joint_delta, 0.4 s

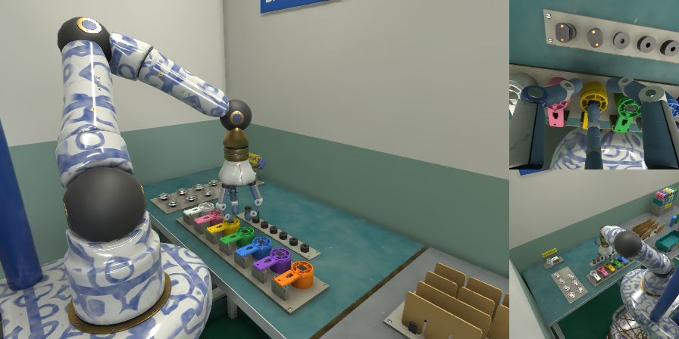R joints -83 45 -82 129 54 59 81, 381 105 53, -1 0 -100, -38 -92 1, 37, tips 0 -26 147, 23 13 146, -22 12 144. Torso joints 457. Base. Camera -41 -468 416, 61 73 -32, 77 -64 -1

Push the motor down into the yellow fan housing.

R515507526506524478487502t500501500i500500500m498502504 T499 B500500500
